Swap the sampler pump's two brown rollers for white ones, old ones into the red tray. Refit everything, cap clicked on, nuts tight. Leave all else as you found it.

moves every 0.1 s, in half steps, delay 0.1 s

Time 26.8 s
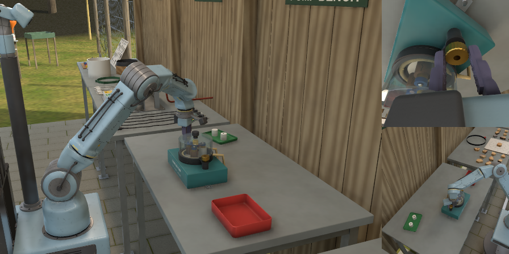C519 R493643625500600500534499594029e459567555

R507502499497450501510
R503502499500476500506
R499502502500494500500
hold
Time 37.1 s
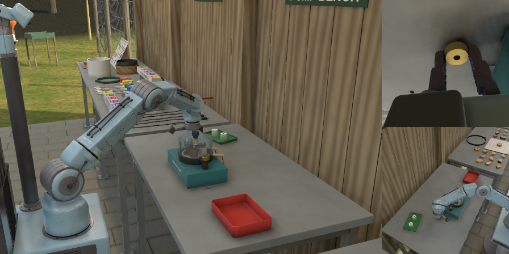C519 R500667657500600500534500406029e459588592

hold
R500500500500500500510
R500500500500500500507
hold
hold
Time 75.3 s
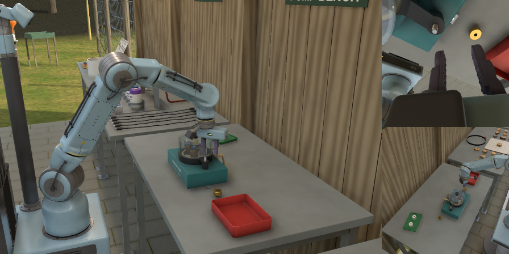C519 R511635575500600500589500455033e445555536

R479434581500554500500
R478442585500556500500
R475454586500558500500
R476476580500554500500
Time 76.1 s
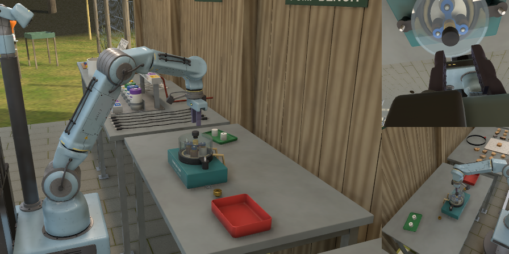C519 R502620607500600499536499407033e441555554

R499552502e513508500
R500534500501500498496e508506502
R502514496
R503502495500500500486
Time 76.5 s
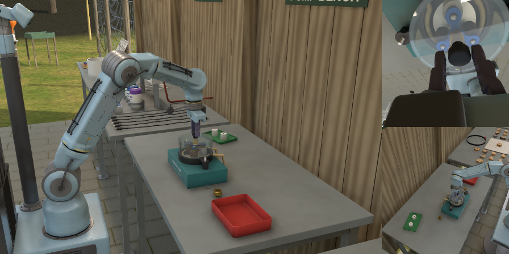C519 R502631608500600500533500406032e445556554

hold
hold
hold
hold
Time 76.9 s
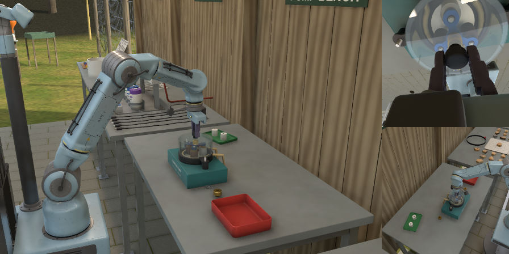C519 R502631607500600500533500406027e445557553

hold
R500482500
R500466500
R498456499
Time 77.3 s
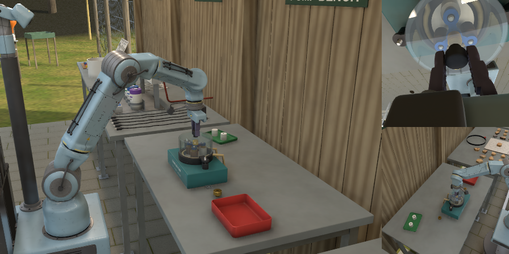C519 R502629607500600500533500406027e444556553

R500454500
R500454500
R499456502
R493456510500502500500
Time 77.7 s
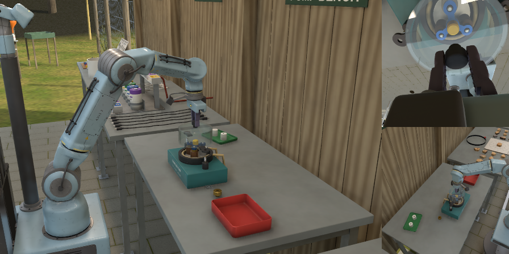C519 R502619607500600500533500406027e442555553

R482458522500506500500
R466470546500514500500
R451486567500522500500
R443506579498524499500
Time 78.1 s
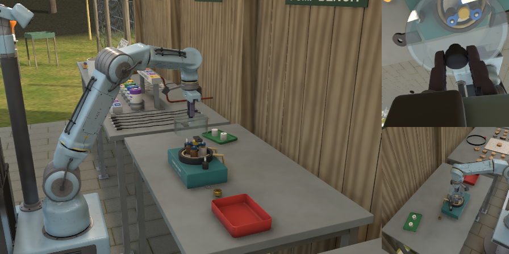C519 R497612615500600500526500403027e439554556

R438520579500526500500
R441532578500526500500
R443538574500524500500
R444548575500522500500
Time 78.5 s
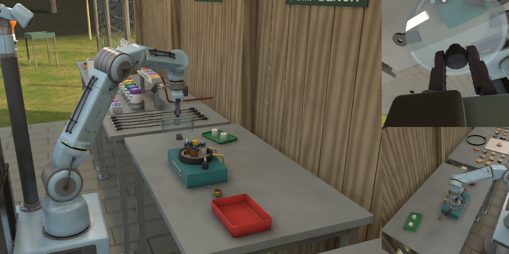C519 R484617632500600500506500400027e437555564

R446554572500522500500
R452562565500520500500e508520542
R455568558500518500500
R463580551500516500500
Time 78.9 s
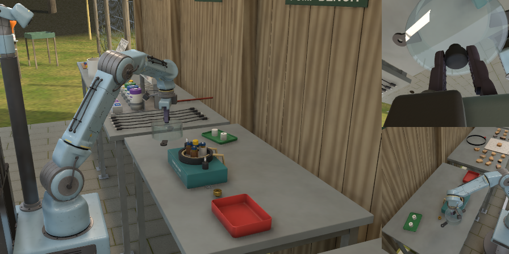C519 R473630647500600500490500400027e437559574

R470584541500514500500
R481578524
R490564511500504500500
R496542503
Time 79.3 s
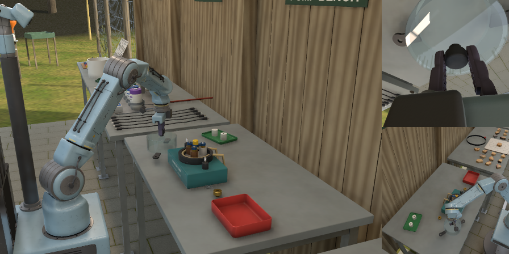C519 R467648654500600500482500402027e439564583

R500524500
R501508498
hold
hold
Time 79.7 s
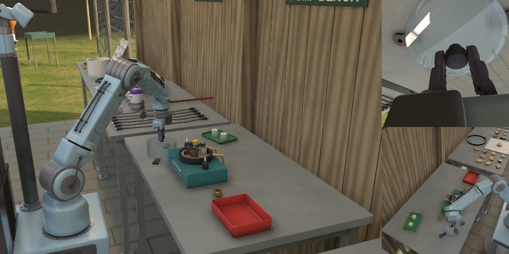C519 R467653655500600500481500402027e440566585

R500500500500500500510
R500500500500500500507
hold
hold
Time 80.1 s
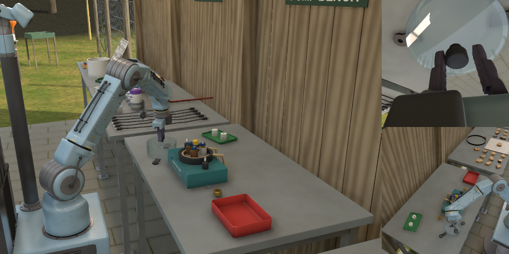C519 R467653655500600500481500402034e440566585

hold
R501500503
R502496505
R500480504
R501462498500498500494
R510450485500496500500
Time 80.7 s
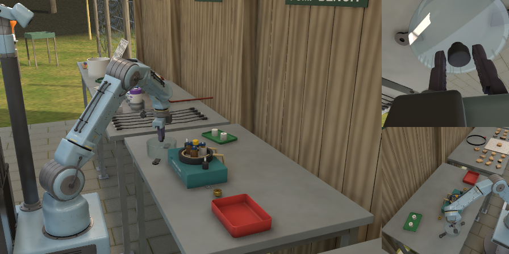C519 R467651655500600500481500402034e440566585

R521448470500492500500
R536448451500484500500
R548450435500480500500
R556456425500478500500
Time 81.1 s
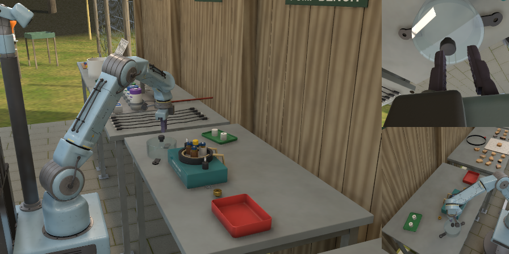C519 R471640649500600500488500401028e439562578

R556464423499476502500e511482443
R557468421500476500500e513486444
R558474420500476500500
R559480418500474500500
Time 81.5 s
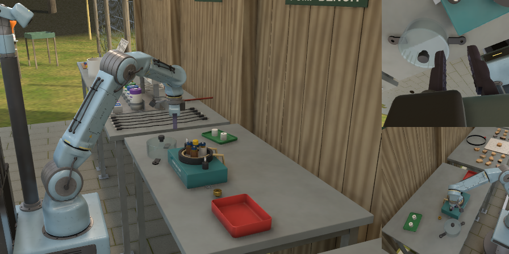C519 R484631632500600500506500400028e440557566

R560490420500474500500
R556502423500476500500
R551514429498480499500
R536530451498486499500
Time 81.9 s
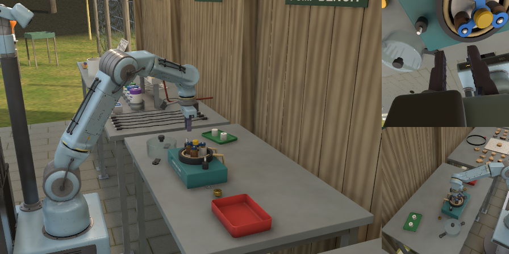C519 R497629614500600501525501403028e443556556

R520540474500492500500
R508542488500496500500
R504540496500498500495
R501524498
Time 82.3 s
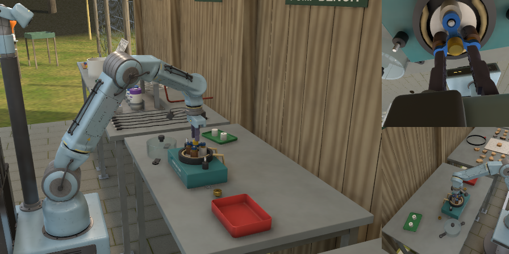C519 R502636607500600500532500405028e446557553

R500508496
hold
hold
R500500500500500500490
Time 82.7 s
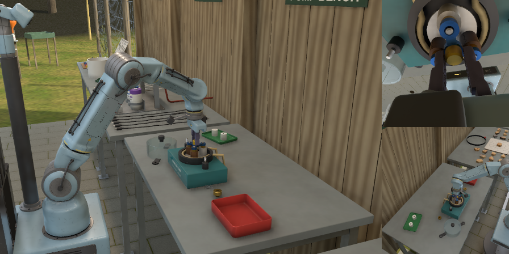C519 R502639606500600500533500406023e447558553

hold
hold
hold
hold
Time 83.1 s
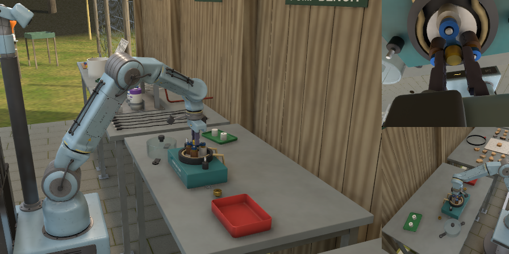C519 R502639606500600500533500406021e447558553

hold
R500494500
R500488500
R500480500
R500476500
R495480502
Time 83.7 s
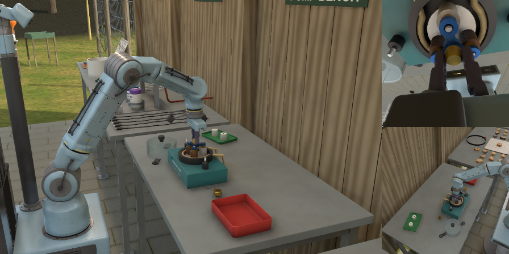C519 R502637606500600500533500405021e446557553

R486478502
R460490504
R433512509
R414532511
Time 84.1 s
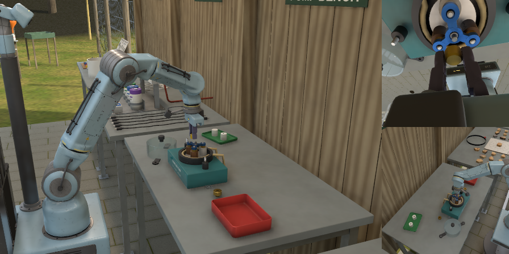C519 R498634607500600500533500405021e442555553

R409548512
R413562512e479492505
R419572511e492498512
R429580507e504506520
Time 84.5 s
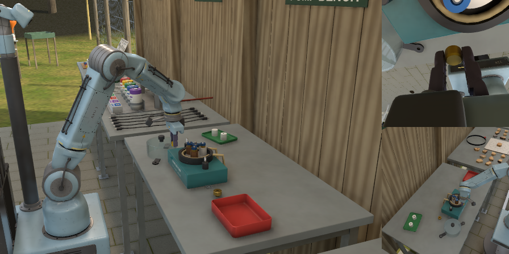C519 R479644610500600500533500406021e435551553

R441586506
R462584505
R480572504
R493550501
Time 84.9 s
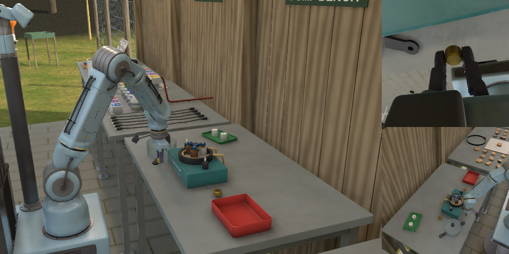C519 R466662611500600500533500406021e438554559

R498528499
R500512500
hold
hold
